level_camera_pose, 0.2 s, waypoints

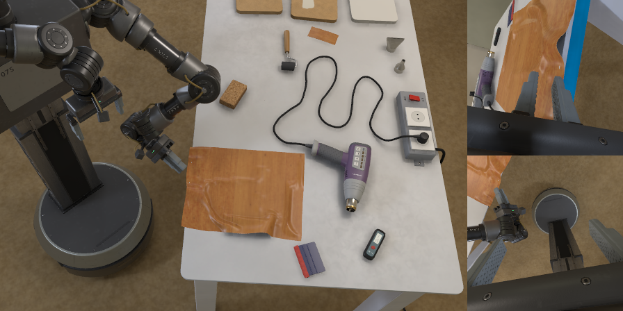R -289 1061 697, 0 100 0, -74 0 -68, 110. L -112 1500 806, 75 41 -52, -45 89 4, 19. Camera 1543, 4 87 50, 100 -5 0
R428765424500600500426500432110 L472875451575541448455589504019

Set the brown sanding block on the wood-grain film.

L474872453574547451449586504031
